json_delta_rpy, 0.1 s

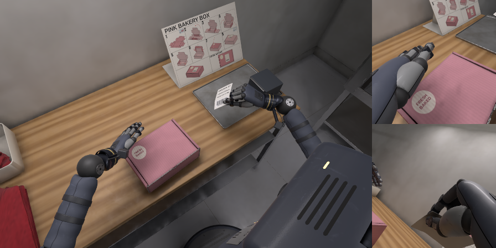R 545 -228 1002, 51 68 -52, 32 41 85, 0, tips 15 43 124, 17 53 125, 6 45 63, -10 42 56, -22 41 51. L 527 144 957, -15 -54 -83, -93 36 -6, 30, tips 55 -104 74, 27 -144 97, 4 -153 102, -18 -145 97, -40 -123 85. Base. Camera 117 169 1728, 48 -24 -84, -45 -89 0

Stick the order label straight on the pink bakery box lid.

{"right": {"position": {"x": -4.2, "y": 21.7, "z": -0.3}, "rotation": {"roll": 0.1, "pitch": -0.1, "yaw": 4.5}, "ring": {"ring_x": 0.3, "ring_y": 1.2, "ring_z": -0.8}, "little": {"little_x": -0.6, "little_y": 1.3, "little_z": -0.5}}}
